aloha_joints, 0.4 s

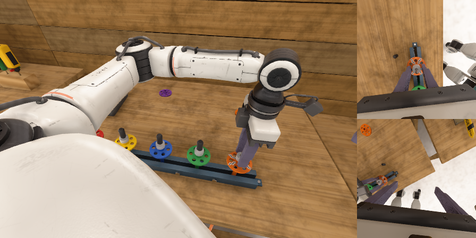R joints 118 15 -98 71 -65 98 -124, 504 -70 293, 0 0 -100, 0 -100 0, 128. L joints 87 39 -82 105 89 -96 -164, 442 154 123, 0 0 -100, -77 -64 0, 37. Torso joints 337. Base. Head 49 42. Camera 125 63 513, 49 56 -67, 75 -66 0
[1.517, 0.675, -1.438, 1.839, 1.555, -1.677, -2.854, 0.29, 2.052, 0.266, -1.711, 1.237, -1.130, 1.713, -2.172, 1.00, 0.337, 0.000, 0.000, 0.000, 0.854, 0.733]

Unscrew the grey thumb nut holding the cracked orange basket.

[1.515, 0.675, -1.437, 1.840, 1.554, -1.677, -2.875, 0.00, 2.052, 0.267, -1.711, 1.238, -1.130, 1.713, -2.171, 1.00, 0.337, 0.000, 0.000, 0.000, 0.854, 0.733]
